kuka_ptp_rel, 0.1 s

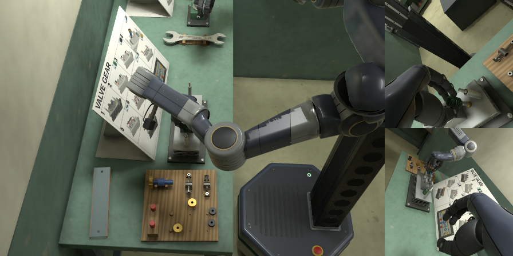R joints 77 55 -54 86 101 -98 -64, 431 -332 223, 12 27 -96, 37 88 29, 32, tips 15 24 124, 24 70 125, 6 70 125, -10 40 66, -21 39 59. L joints 11 78 -87 49 107 -109 -144, 476 70 127, 0 -15 -99, 100 -5 1, 12, tips 16 -32 124, 24 -60 125, 6 -60 126, -10 -43 56, -22 -42 51. Torso joints 666. Base. Camera 417 814 1217, 3 -56 -83, -100 -5 0

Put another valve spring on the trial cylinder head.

R: PTP_REL {A1 -0.02, A2 0.01, A3 0.00, A4 -0.05, A5 0.00, A6 0.01, A7 -0.02}
L: PTP_REL {A1 -0.67, A2 -0.83, A3 -0.37, A4 -0.86, A5 -0.82, A6 0.55, A7 -0.20}
L: GRIP(0.5)
